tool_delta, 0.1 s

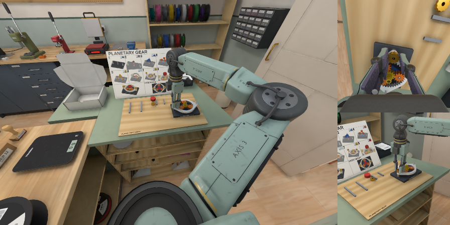R 33 414 495, 0 100 0, -34 0 94, 24. Camera 490, 0 70 71, 100 0 0

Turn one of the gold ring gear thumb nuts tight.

R500500500500500551494
